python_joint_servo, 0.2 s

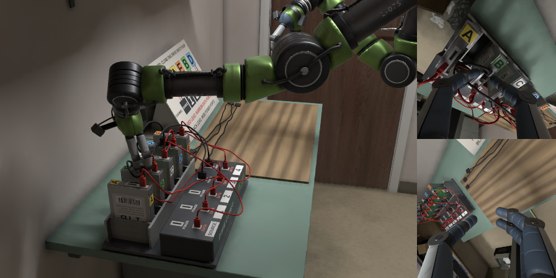R joints 22 -1 133 59 -97 130, 471 -221 322, 27 27 -92, -52 -77 -38, 32, tips 0 -25 145, 12 24 146, -12 24 147. L joints 14 47 42 43 -78 113, 734 288 185, -7 -13 -99, 63 -78 6, 29, tips 0 15 146, 12 -20 147, -12 -43 147. Torso joints 785. Base. Camera 315 1165 690, 24 -87 -43, -96 -26 -2
right.servo_j([0.379, -0.014, 2.318, 1.032, -1.700, 2.261])
right.gripper.move(0.032)
right.move_thumb(0.000, -0.025, 0.145)
right.move_index(0.012, 0.024, 0.146)
right.move_middle(-0.012, 0.024, 0.147)
left.servo_j([0.237, 0.814, 0.739, 0.745, -1.356, 1.964])
left.gripper.move(0.029)
left.move_thumb(0.000, 0.015, 0.146)
left.move_index(0.012, -0.020, 0.147)
left.move_middle(-0.012, -0.043, 0.147)
torso.move(0.785)
base.move(0.000, 0.000, 0.000)

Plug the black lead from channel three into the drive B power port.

right.move_middle(-0.012, 0.024, 0.146)
left.servo_j([0.248, 0.839, 0.692, 0.776, -1.357, 1.957])
left.gripper.move(0.028)
left.move_middle(-0.012, -0.042, 0.147)
